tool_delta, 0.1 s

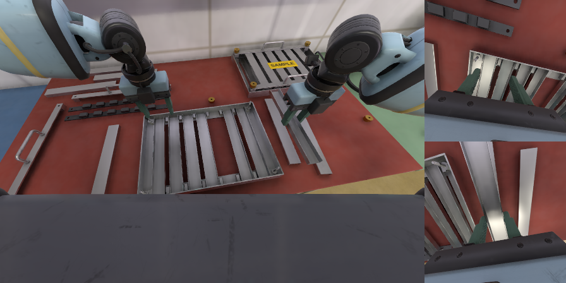R 243 339 271, 0 100 1, 99 0 17, 36. L -170 344 308, 0 100 0, 98 0 18, 65. Base. Head 0 60. Camera 419, 0 87 50, 100 0 0

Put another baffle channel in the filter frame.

R501445500500499500491 L534460500501500500506 B500500500 E500500
